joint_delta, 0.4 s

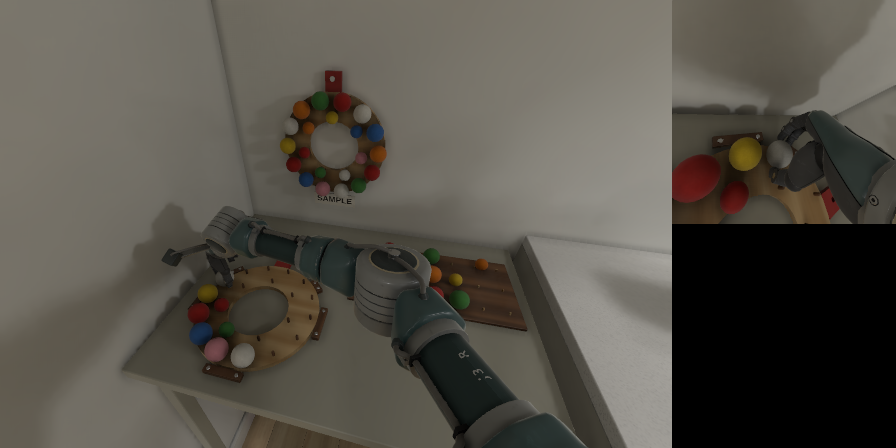R joints 80 -4 -88 51 61 -54 33, 677 197 41, 0 0 -100, 87 49 0, 42, tips 15 18 124, 24 75 125, 6 74 125, -10 43 56, -22 42 51. Torso joints 671. Base. Head -7 36. Camera 142 -12 559, 81 -11 -58, -13 -99 0

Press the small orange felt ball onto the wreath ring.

R533543522567507450519501t500500500i500501500m500501500r500498505l500499504 B500500500
